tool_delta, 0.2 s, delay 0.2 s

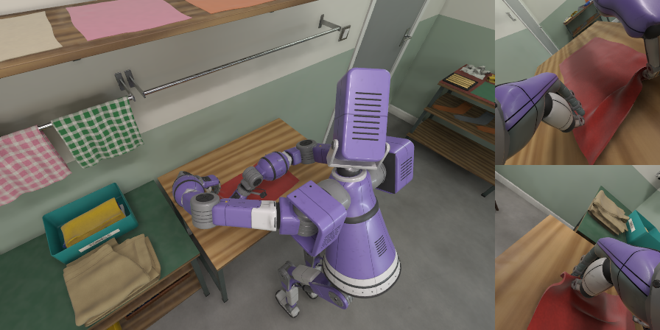R -36 1002 566, 1 100 1, -81 1 -59, 0, tips 14 43 123, 22 56 126, 5 56 126, -12 49 122. L -141 1002 691, 10 99 8, -77 12 -63, 0, tips 15 -41 124, 21 -55 125, 4 -54 125, -13 -55 121. Base. Camera 1052, 2 75 66, 100 -2 0

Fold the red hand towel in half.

R500500500t506532482i497476488m500488494r500500500 L503508500499498486517t500511500i500491500m500490500r500490500 B500500500
